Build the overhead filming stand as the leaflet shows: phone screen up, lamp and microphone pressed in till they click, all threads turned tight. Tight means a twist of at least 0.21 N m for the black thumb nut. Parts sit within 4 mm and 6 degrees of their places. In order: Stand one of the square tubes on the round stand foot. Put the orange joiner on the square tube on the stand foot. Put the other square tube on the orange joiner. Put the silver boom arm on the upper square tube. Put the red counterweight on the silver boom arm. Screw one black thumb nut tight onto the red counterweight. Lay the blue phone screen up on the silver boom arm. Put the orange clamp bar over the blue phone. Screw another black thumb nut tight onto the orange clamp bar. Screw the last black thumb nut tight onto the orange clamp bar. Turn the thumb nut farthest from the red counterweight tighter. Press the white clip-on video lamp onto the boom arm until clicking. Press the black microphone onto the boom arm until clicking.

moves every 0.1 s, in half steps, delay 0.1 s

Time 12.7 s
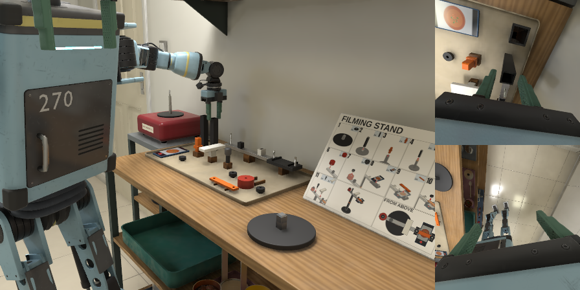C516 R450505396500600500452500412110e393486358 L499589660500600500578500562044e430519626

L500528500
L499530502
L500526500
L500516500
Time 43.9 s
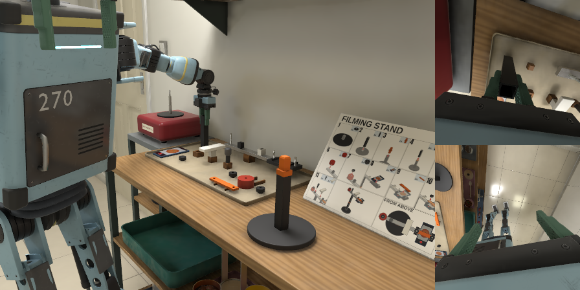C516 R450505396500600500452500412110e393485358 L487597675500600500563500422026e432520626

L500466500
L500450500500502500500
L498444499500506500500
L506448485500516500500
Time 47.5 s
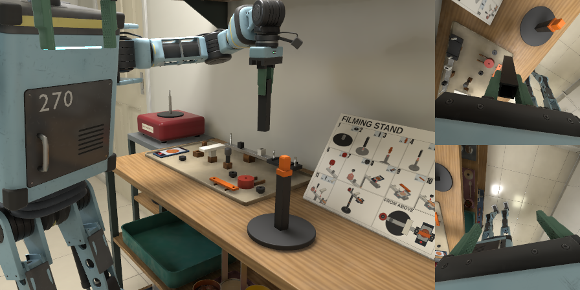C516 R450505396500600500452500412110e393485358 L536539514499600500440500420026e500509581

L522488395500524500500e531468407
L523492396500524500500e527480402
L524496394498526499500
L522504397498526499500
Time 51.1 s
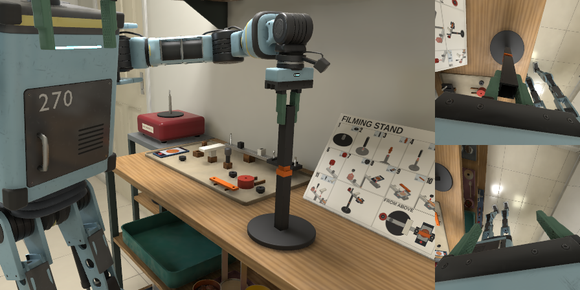C516 R450505396500600500452500412110e393485358 L543551471499600500415499448026e509507540

L500510500
L499510502
L499510502
L500510500
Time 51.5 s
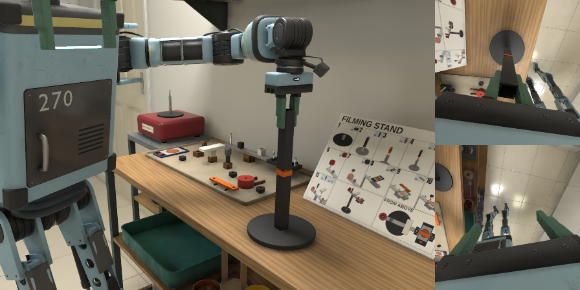C516 R450505396500600500452500412110e393485358 L543554472499600499415499448026e509509541

L500510500
hold
L500500500
hold
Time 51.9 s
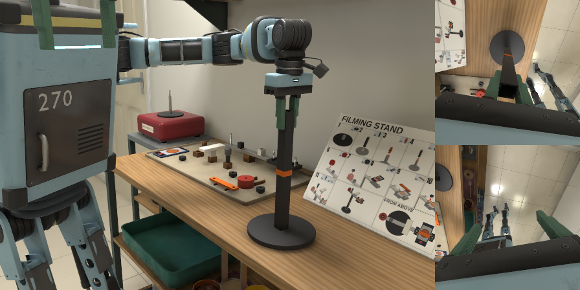C516 R449505396500600500452501412110e393485358 L543554472499600500415499448026e509509541

hold
hold
hold
hold
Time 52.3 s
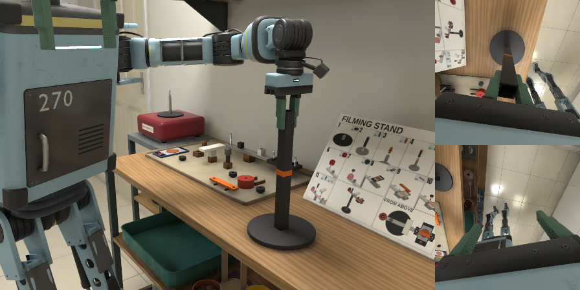C516 R450505396500600500452500412110e393485358 L543554472499600500415499448026e509509541

L500500500500500500517
hold
hold
hold
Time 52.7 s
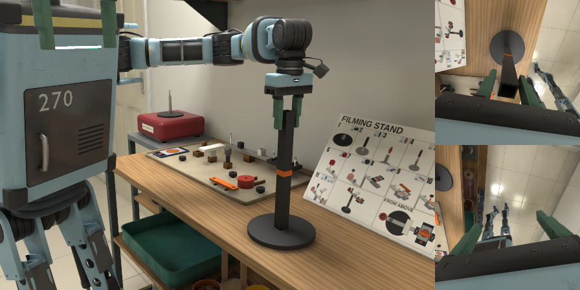C516 R450505396500600500452500412110e393485358 L543554472499600500415499448043e509509541

hold
L500486500
L500464500
L500448500
L500446500
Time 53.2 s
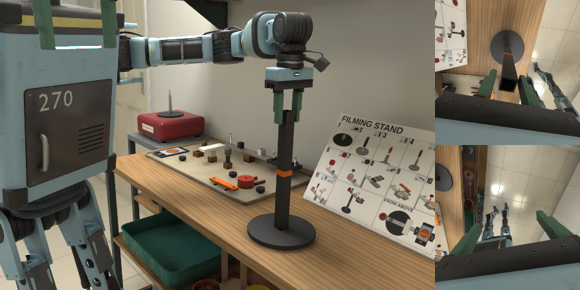C516 R450505396500600500452500412110e393485358 L543549472499600499415499448043e509508541

L499454506500492500500
L500460516500478500500
L500474537500470500500
L498486559500466500500
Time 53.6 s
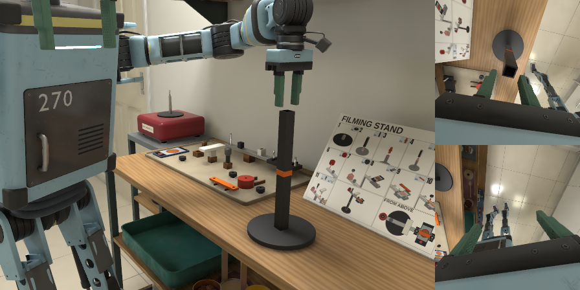C516 R450505396500600500452501412110e393485358 L543539474499600499420499439043e509503541

L498500580500464500500e495500576
L500510592500464500497
L498520598500466500500
R500500500 L497530600502468501500
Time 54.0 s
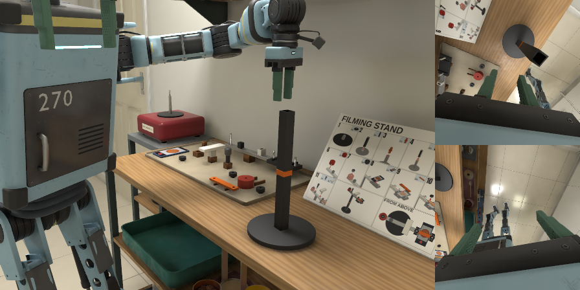C516 R450505396500600500452501412110e393485358 L543540492500600499439499421040e508503556

L500532599502470501500
L501534598500472500500
L499538597500472500500
L499542597502472501497e463512576
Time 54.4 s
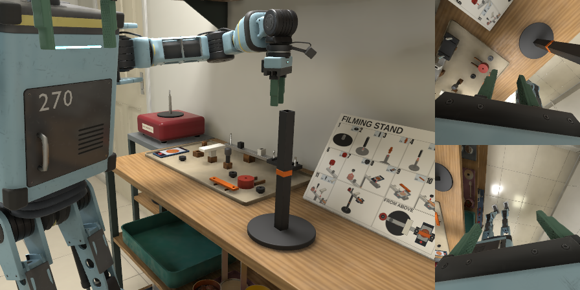C516 R450505396500600501452501412110e393485358 L543547513500600499458499409040e503508575

L500544595502472501500
L501546593500470500500
L502548592500470500500
L502548592500472500500
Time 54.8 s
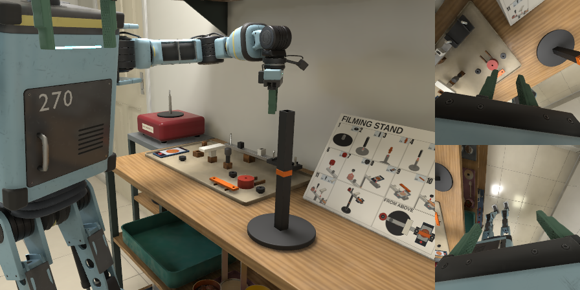C516 R450505396500600500452501412110e393485358 L544557533500600500479500402037e494511591

L502550592500472500500
L502552592500470500500
L503554590501470498500
L504554588501470498500
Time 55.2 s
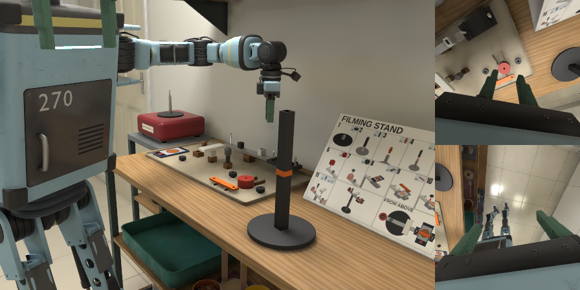C516 R450505396500600500452501412110e393485358 L544568553500600499501499400037e485514602

L504554588500470500500
L503556587500470500500
L503556587500468500500
L504554588500468500500
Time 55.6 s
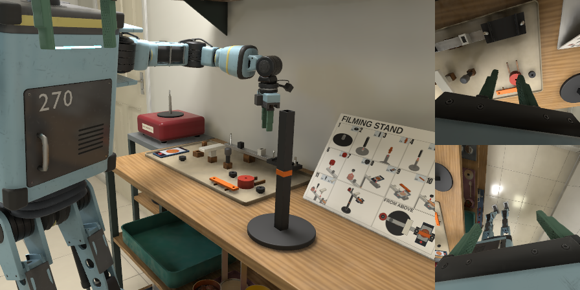C516 R450505396500600500452501412110e393485358 L545580572500600500523500403037e478515608

L503554590500468500500
L503554590501468498500
L504552585501470498500
L503548578502472501500
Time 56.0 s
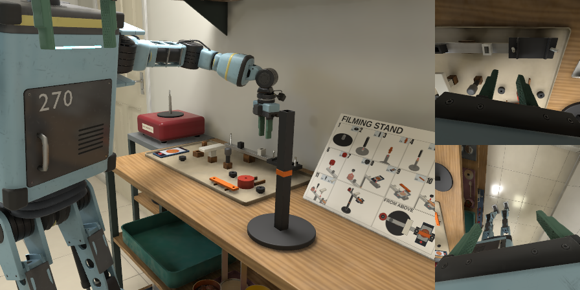C516 R450505396500600500452501412110e393485358 L546592591500600500546500411037e474515611

L503542567500476500500
L502534557501480498500
L501522538501486498500
L501508514
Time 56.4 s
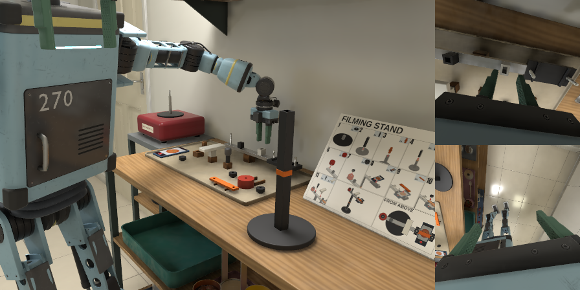C516 R450505396500600500452500412110e393485358 L547600605500600500561500420037e475517611

hold
hold
hold
L495514497
L491530495499498502500
